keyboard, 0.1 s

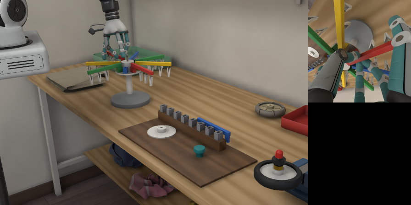R -167 418 1638, 12 97 -21, 83 2 56, 8, tips 0 -12 146, 89 -29 145, 7 10 146, -6 10 146, -89 -29 145. Base. Camera 1387, -2 36 93, 100 5 0

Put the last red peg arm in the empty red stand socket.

> f3 x8 middle 1 -1 -1 ring -1 -1 0
